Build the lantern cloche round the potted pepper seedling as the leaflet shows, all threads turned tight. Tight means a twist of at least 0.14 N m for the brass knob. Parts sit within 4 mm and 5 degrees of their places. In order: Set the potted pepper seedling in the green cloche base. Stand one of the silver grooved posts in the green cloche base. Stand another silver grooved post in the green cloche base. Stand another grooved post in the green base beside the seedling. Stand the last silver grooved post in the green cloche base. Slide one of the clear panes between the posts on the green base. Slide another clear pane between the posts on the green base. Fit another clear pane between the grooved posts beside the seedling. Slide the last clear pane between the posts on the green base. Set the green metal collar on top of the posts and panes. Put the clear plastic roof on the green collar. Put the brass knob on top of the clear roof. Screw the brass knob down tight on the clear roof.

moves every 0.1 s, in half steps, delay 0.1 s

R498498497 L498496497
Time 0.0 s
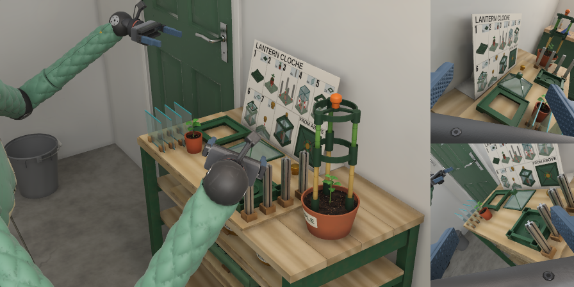C527 R510661565513521597592534480110e424744482 L459660763584511446446498416110e309723782

R498498497
Re498498504 L499498498e503496498
R499500498e491494505 Le501492495
Re487488506 L496498498e499490491
Re484486505 Le500488488
Re483484506 Le499486487
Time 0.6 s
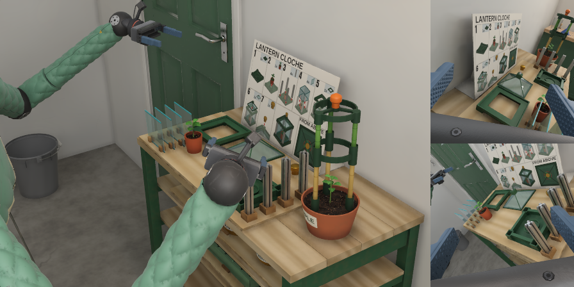C527 R510661564513521597592534480110e422742482 L459660763584511446446498416110e307721780

Re481480507 Le498482485
Re479480508 Le498482485
Re481480507 Le500482484
Re481480507 L499496498e499482487
R498498497e485482507 Le500482488
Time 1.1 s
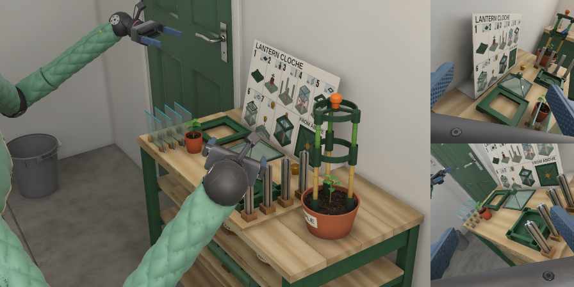C527 R510661565513521597592534480110e416736482 L459660763584511446446498416110e306717776

R498496497e490484506 Le502486492
Re493488504 L498496497
L498494497
hold
hold
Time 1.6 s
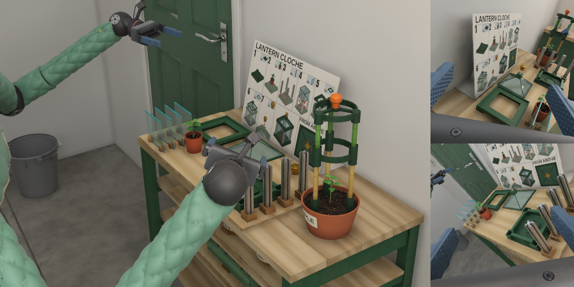C527 R510661564513521597592534480110e413734483 L459660763584511446446498416110e305715774

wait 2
L498496497
R495496489 L503496489 B500501502
R495496477500502500500 L509496480500502500500 B500504504
R496498463500504500500 L516496469500504500500 B500507507
R495498454500504500500 L523498460500504500500 B501509510
